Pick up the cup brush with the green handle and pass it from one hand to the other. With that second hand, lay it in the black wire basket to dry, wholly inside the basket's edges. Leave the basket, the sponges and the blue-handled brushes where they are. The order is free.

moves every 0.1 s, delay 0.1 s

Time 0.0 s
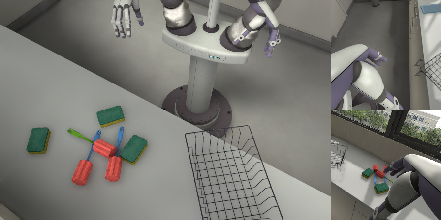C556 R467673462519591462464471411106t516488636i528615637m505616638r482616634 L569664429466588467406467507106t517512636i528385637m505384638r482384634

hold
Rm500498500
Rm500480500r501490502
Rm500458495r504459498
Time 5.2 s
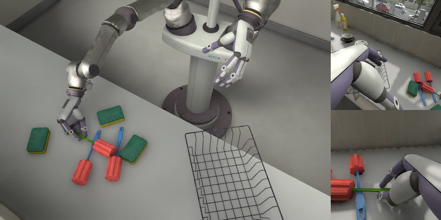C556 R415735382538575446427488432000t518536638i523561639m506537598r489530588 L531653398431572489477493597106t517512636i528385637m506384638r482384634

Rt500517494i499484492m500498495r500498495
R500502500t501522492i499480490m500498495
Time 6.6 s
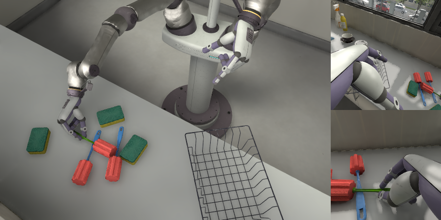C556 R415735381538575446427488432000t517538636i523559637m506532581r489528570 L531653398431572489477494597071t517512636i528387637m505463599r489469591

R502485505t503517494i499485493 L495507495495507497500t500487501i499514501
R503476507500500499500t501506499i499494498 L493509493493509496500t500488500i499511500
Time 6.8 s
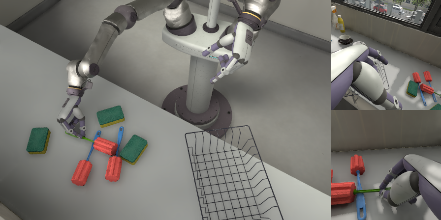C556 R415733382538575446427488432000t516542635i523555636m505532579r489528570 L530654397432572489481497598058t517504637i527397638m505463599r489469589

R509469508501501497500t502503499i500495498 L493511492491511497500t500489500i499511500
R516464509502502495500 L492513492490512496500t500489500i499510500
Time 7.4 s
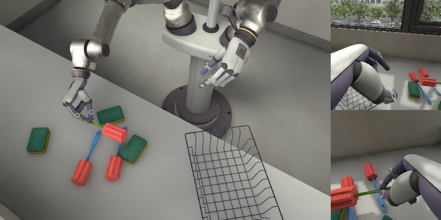C556 R429712387546572448423503436000t516541636i523555636m505532579r489528570 L526662392436576489508520598027t517483637i525417639m505463599r489469589

R546480503508508485500 L495513493488512497500t500493499i499511498m500501497r500501496
R547483502508508485500t502506498i499493498 L495514494488512497500t500498500i500501500m500501500r500500499
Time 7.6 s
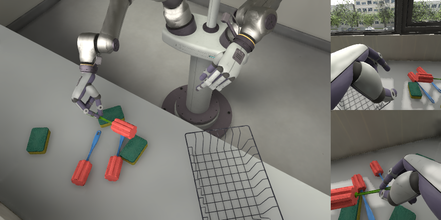C556 R439707389550570449420515441000t516541636i523555636m505532579r489528570 L525665390438577488517528594024t517481637i525419638m505463598r489469588

R545487501509509486500t502508497i499491496 L496514494488511497500t500496500i500503500m500501500
R546489501509509486500t502510496i499489495 L497514495487511498500t500501500i501495501m500500501r500499502
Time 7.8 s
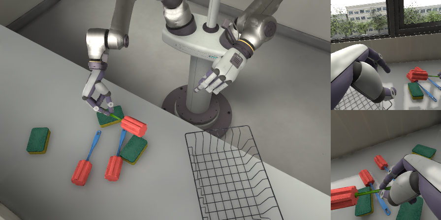C556 R449704389555568450419527447000t516542636i523555636m506532579r489528570 L523668388438578487526536590018t517478637i525423638m506464598r489470587

R546491501509510487500t502508498i499491496 L497513495486510498500
R544493501510511488500t502510497i499489495 L498514495486510498500r500500501
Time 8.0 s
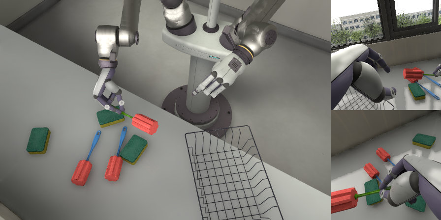C556 R459701389558565451419538456000t516542635i523555636m506532579r489528570 L523671387438577484534545583019t517478637i525421638m505464598r489469588

R544495501510511488500t502504499i499494498 L499514496486510498500
R545496500510511489500 L499514496486509499500
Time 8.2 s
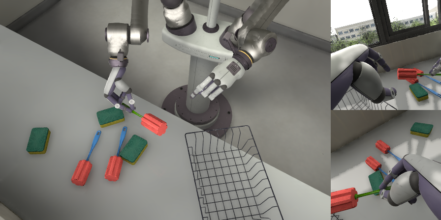C556 R468700389559564451419548466000t516542635i523555636m506532579r489528570 L522674386439576480540552575021t517479637i525420638m506464598r489469588

R543496500509512490500 L499513497486509499500t500499500
R544498500509513490500t502507498i499492496 L500514497485509499500
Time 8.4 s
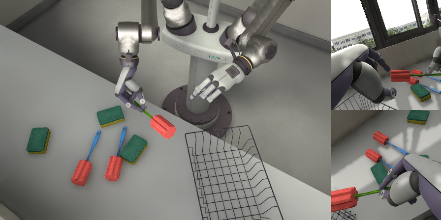C556 R478699389560563450421556476000t516542635i523555637m506532579r489528570 L522677385438575476546559566021t517479637i525419638m506464598r489469588

R542499500509513491500t502509497i499490495 L500513498485508500500
R542500499509513492500t502505499i500495498 L501513497485507501500
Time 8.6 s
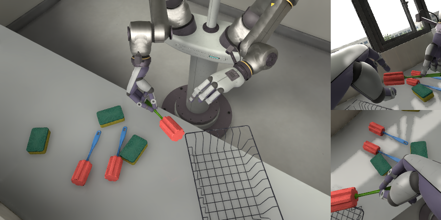C556 R487698389559562448423563488000t516542635i523554636m506532579r489528570 L522680384437572471550566556020t517478637i525419638m506464598r489469588

R541500498508513492500t502507498i499493497 L501513497485506501500
R537501497507513493500t502505499i500495498 L500513497486505501500
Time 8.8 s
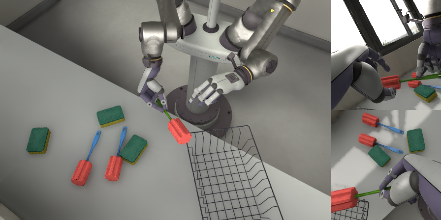C556 R496698389557562446426568500000t516541636i523555637m505532579r489528570 L522682383435568467552572545020t517478637i525419638m506464598r489469588

R531502497506511495500t502506498i500493497 L498513497489505501500
R525502498505509496500 L495513495492504501500
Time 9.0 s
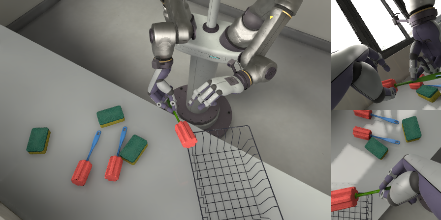C556 R504699388555562444430571511000t516541636i523555637m506532579r489528570 L522685382433564462554577536020t517478637i525419638m505464598r489469588

R516501498503506497500 L494510495
R507500499t502506499 L497505497
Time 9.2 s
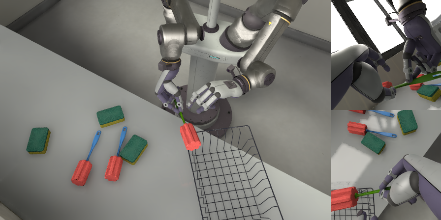C556 R509699388553563443433572517000t516542635i523555637m505532579r489528570 L521688381432562461554578530020t517478637i525419638m506464598r489469588

L499501499500500500500
L500500500
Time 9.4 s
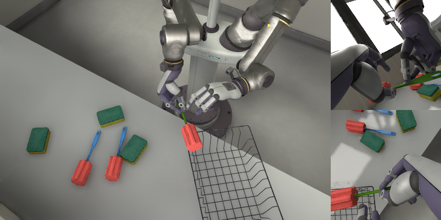C556 R510699388552563442434572518000t516541636i523555637m506532579r489528570 L520688381432562461554579530020t517478637i525419638m505464598r489469588

hold
R499500500
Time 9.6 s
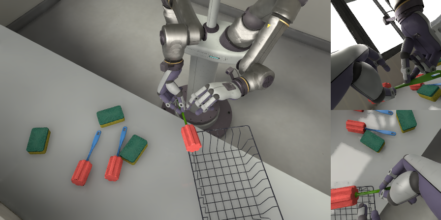C556 R510699388553563442434572518000t517541636i523555637m506532579r489528570 L520688381432562461554579530020t517478637i525419638m505464598r489469588

L499500500500499500500t500498500i500504500
L496505498500494501500t500496500i500506500
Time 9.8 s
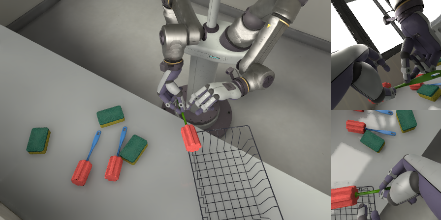C556 R510699388553563442434573518000t517541636i523555637m506532579r489528570 L520688381432562461554579530020t517478637i525420638m506464598r489469588

L492510496499489501500t500496500i500506500
L489514495499487501500t500496500i500506500
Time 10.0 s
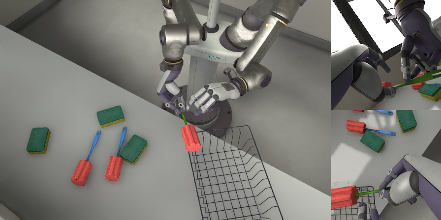C556 R510699388553563442434573518000t517541636i523555637m506532579r489528570 L519690380434561457551579533015t517476637i525424638m505464598r489469588

L489515495500487501500t500496500i500506500
L490514495500491500500i499506500
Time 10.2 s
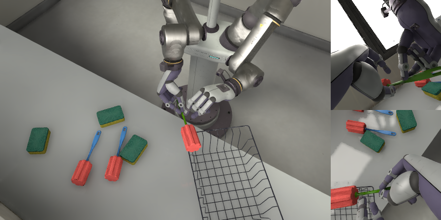C556 R510699388553563442434573518000t517541636i523555637m506532579r489528570 L517693379437560450547580537011t517474637i524427638m506464598r489469588

L492510494500496500500t499496500i499506500
L495506494t499496500i499506500
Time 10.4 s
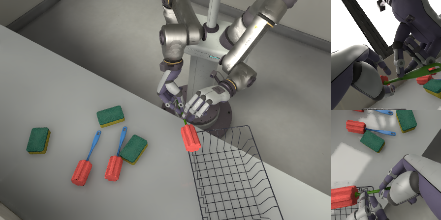C556 R510699388553563442434573518000t517541636i523555637m506532579r489528570 L515696378440560447545580540007t517472637i524431638m505464598r489469588

L496503497t500496500i500506500
L498502499t500496500i499506500
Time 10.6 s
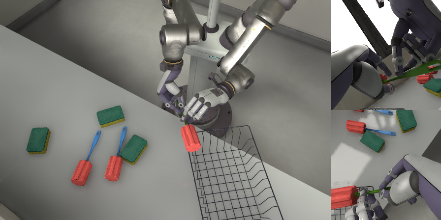C556 R510699388553563442434573518000t517541636i523555637m506532579r489528570 L514697376440560447545580540003t516469637i524435639m505464598r489469588

Lt500496500i499506500
Lt500496500i499506500
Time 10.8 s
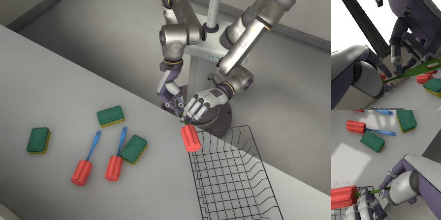C556 R510699388553563442434573518000t517541636i523555637m506532579r489528570 L513697376440560447545580540000t517467637i523439639m506464598r489469588

Lt500495500i500505499
Lt500495500i500502499
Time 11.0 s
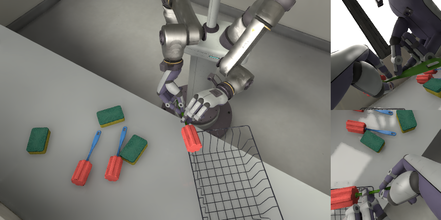C556 R510699388553563442434573518000t517541636i523555637m506532579r489528570 L514697376440560447545580540000t517464637i523442639m506464598r489469588

Rt501509497i499492497 Lt500495500
Rt501512496i499490496 Lt500493498i499509497m500500499r500500498
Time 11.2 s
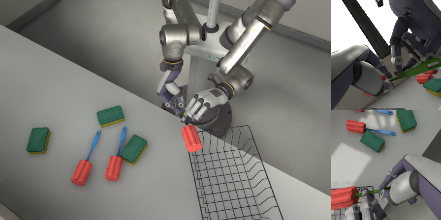C556 R510699388553563442434573518000t516541636i523555637m505532579r489528570 L514697376440560447545580540000t517463637i523442639m506464598r489469588

Rt501507498i499494498 Lt501486495i499518493m500502495r500502495
Ri499493497 Lt502480492i498524489
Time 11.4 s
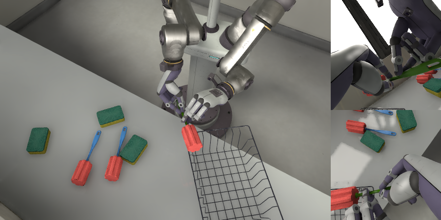C556 R510699388553563442433573518000t516542636i523555637m506532579r489528570 L514697376440560447545580540000t517462637i523444638m505463598r489469587

Rt502508498i499492497 Lt502480492i498521490m500502495r500501495
Rt502507498i499493497 Lt502485495i499514494m500502495r500501495
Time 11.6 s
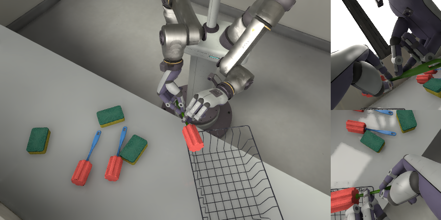C556 R510699388553563442433572518000t516542636i523555637m505532579r489528570 L514697376440560447545580540000t516462636i523446638m505464596r489471584

Rt501504499i500497499 Lt501491498i499508497m500502495r500501495
Rt500500499i500501500m500500499 Lm500502495r500501495
